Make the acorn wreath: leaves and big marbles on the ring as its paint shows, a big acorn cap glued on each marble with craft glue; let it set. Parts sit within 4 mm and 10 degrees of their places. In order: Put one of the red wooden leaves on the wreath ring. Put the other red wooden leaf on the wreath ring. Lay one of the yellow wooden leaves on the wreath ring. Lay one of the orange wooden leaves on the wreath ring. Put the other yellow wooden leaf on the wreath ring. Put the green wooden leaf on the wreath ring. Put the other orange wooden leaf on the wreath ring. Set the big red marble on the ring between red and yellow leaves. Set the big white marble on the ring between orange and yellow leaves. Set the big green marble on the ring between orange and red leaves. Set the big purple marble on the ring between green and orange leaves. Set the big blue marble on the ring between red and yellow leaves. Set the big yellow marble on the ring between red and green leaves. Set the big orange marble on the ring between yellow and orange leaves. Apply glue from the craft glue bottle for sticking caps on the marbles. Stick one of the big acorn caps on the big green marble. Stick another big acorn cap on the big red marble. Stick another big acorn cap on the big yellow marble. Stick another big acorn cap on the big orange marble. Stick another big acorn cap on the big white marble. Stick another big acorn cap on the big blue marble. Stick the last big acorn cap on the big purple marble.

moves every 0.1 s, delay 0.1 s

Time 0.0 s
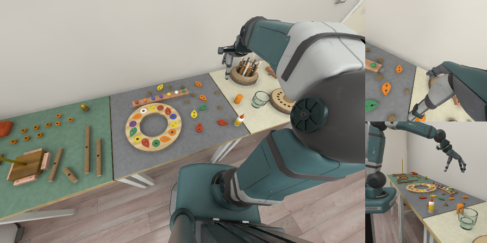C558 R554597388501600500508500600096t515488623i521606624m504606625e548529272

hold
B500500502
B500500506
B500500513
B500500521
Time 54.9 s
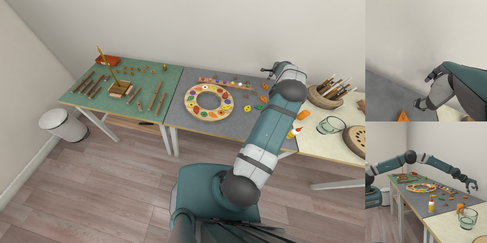C558 R654643438518594528551466579033t515513625i515580625m506543574e588577327

R500516500501500499500
R498519500
R495516498500499500500
R490509497
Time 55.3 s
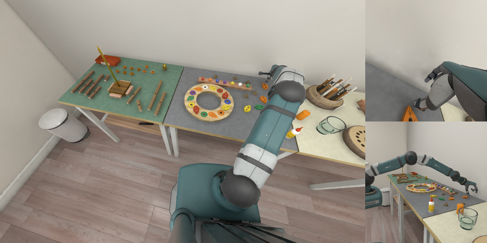C558 R654649438518594529550465579033t515513625i515580625m506543574e589579328

R485503496500498500500
R482500495
R482500494500498500500
R485500493
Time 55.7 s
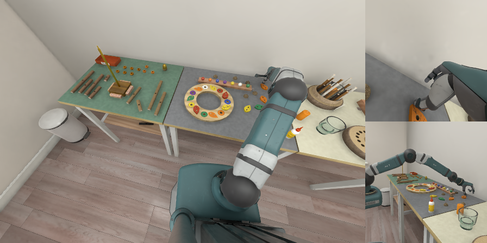C558 R648651436518594530548465580033t515514625i515580625m506543574e587576327

R488499493
R494492496
R499486498499500501500
R501486492495502505500
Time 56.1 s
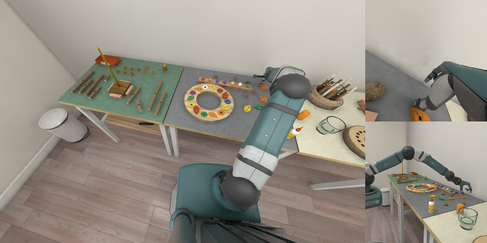C558 R644649434518594530548465581033t515514625i515580625m506543574e584571325

R501490485492504509500
R500493480490505511500
R499497478489505512500
R499498479489505511500
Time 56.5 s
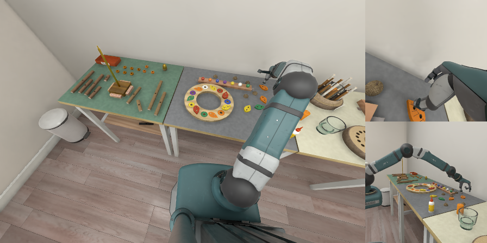C558 R644645427507598518555481581033t515514625i515580625m506543574e584567323

R500499482490505510500
R501502487493504507500
R501505492495503505500
R500504496
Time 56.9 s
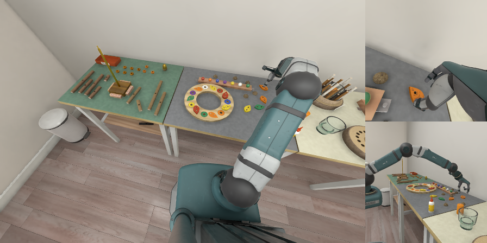C558 R643645420496600506562498579033t515514625i515580625m506543574e585566321

hold
hold
hold
R502506499
R504511498501501500500
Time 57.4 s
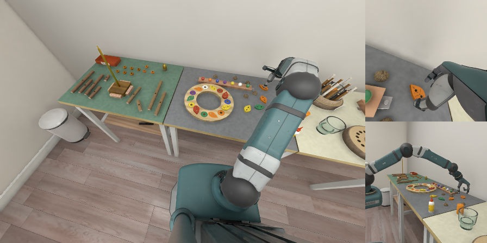C558 R643646420494600505562500578033t515514625i515580625m506543574e586566322

R504514498
R502513499t500505500i500495500
R501511500500501500500
R500509500t500505500i500495500
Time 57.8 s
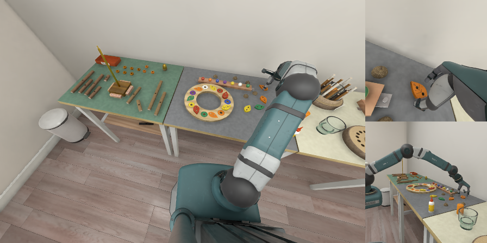C558 R644651419494600506563499577032t515514625i515580625m506543574e587568322

R500505500500500500500t500504500i500495500
Rt500504500i500495500
R500500500t500504500i500495500
Rt500504500i500495500
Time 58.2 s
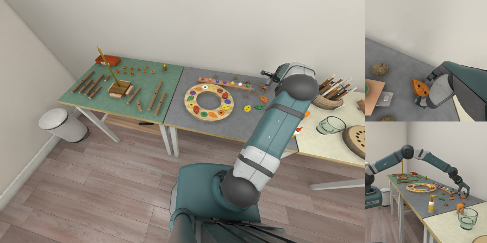C558 R644654419494600506564499577023t515520625i515573625m506543574e587569323

Rt500501500i500499500
Rt500505499i500496499m500500499
Rt501509498i501492498m500500497
Rt500511498i501490498
Rm500500497
Ri501490498m500500497
R500499500t501510498m500500497
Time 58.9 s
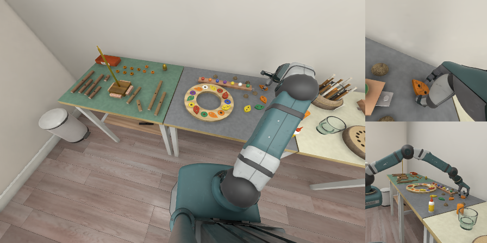C558 R644654419494600506564499577020t515522624i515571625m506543571e587569323

R500495500m500500497
R499490500
R497480500m500500497
R493472500500499500500
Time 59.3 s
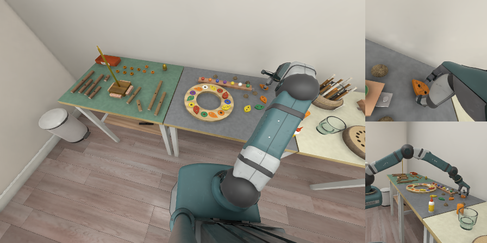C558 R644652419494600506564499577020t515523624i515571625m506543567e587568322

R479467499500497500500m500500497
R464469498499495500500
R452477498499493500500
R446487498499492500500m500501499
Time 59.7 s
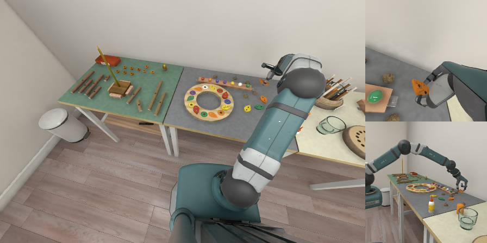C558 R636640419494600505561499580020t515523624i515571625m506543564e581560319

R443495498500491500500
R441498497500491499500
R441500497499490500500
R442500498499490500500
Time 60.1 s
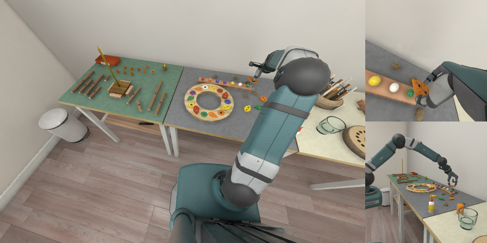C558 R614636417494600505550499587020t515523624i515571625m506544563e571551314

R441500499499490500500
R440500498500490500500
R441500498500490500500
R441500498500489500500
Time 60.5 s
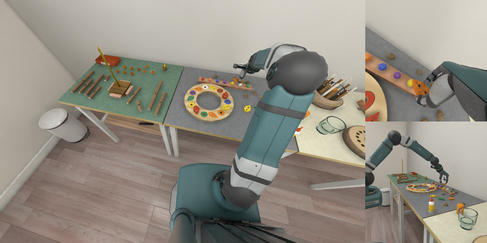C558 R590636416495600503537499593020t515523624i515571625m506544563e562545311

R440500498499489500500
R440500498499489500500
R440500498500488500500
R441500498500488499500
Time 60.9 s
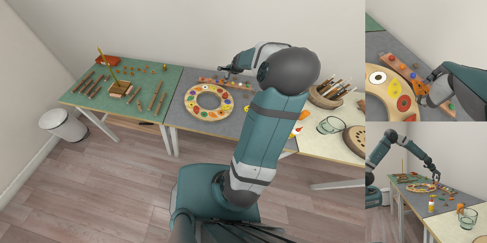C558 R566636415495600502522499597020t515523624i515571625m506544563e554543308

R440501497500488500500
R441504497500489500500
R446509498500490500500
R455514498500491500500
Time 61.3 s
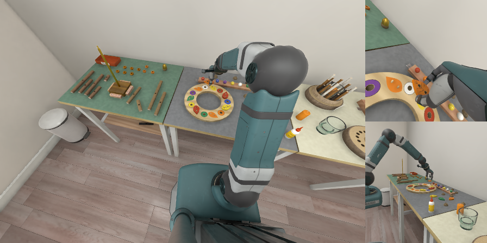C558 R543637414496600501505499600020t515523624i515571625m506544563e547542307

R470517499
R485516499500498500500
R495509500500499500500
R498504500
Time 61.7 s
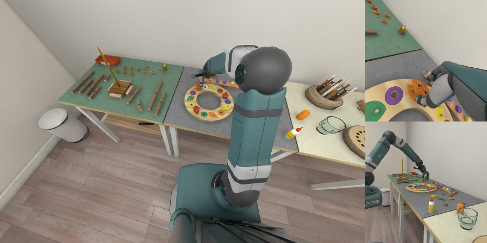C558 R530643413496600501497499600020t515523624i515571625m506544563e543544310

R499500500
hold
hold
R500503499500501501500
R499506499501501501500
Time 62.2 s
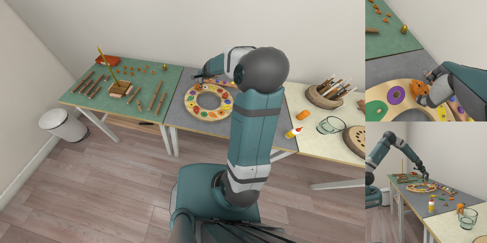C558 R530644413496600501496499600020t515523624i515571625m506544563e543544310

R500507499
R500506499
R500505500
R500504500
